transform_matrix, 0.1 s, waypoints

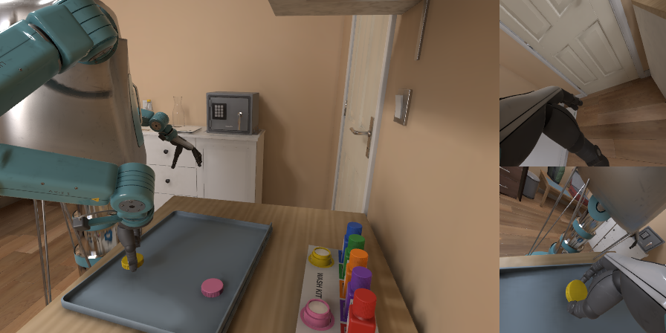R 94 -308 44, 0 0 -100, 0 100 0, 24, tips 15 19 125, 15 74 125, 6 43 74. L 335 369 43, 0 0 -100, -100 0 0, 96, tips 15 12 123, 21 -106 124, 4 -106 125. Base. Camera 111 -915 419, 37 89 -28, 93 -38 2
right matrix: -1.000 -0.001 -0.003 0.094 -0.001 1.000 0.002 -0.308 0.003 0.002 -1.000 0.044; gripper: 0.024; thumb: 0.015 0.019 0.125; index: 0.015 0.074 0.125; middle: 0.006 0.043 0.074
left matrix: 0.000 -1.000 0.000 0.335 -1.000 0.000 0.000 0.369 0.000 0.000 -1.000 0.043; gripper: 0.096; thumb: 0.015 0.012 0.123; index: 0.021 -0.106 0.124; middle: 0.004 -0.106 0.125
base: 0.000 0.000 0.000

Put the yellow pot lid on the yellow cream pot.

right matrix: -1.000 0.020 0.003 0.169 0.020 1.000 -0.003 -0.356 -0.003 -0.003 -1.000 0.064; gripper: 0.008; thumb: 0.016 0.035 0.122; index: 0.016 0.059 0.123; middle: 0.006 0.043 0.070
left matrix: 0.000 -1.000 0.000 0.335 -1.000 0.000 0.000 0.368 0.000 0.000 -1.000 0.044
